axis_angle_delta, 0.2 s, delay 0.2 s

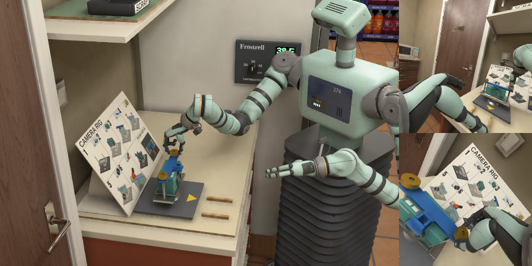R 601 -235 161, 0 -1 -100, 66 -75 0, 14, tips 10 21 105, 15 58 105, 6 37 60. L 434 88 183, 26 -86 -45, -95 -16 -25, 81, tips 13 10 103, 18 -89 104, 3 -89 105. Base. Camera 1340 871 952, -54 -70 -48, -79 61 -1

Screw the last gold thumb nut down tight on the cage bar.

right position: 0.0 0.0 0.0; gripper: 2.0; thumb: 0.2 -0.4 -0.1; index: -0.1 0.6 -0.1; middle: 0.0 0.0 0.0
left position: 0.0 0.0 0.0
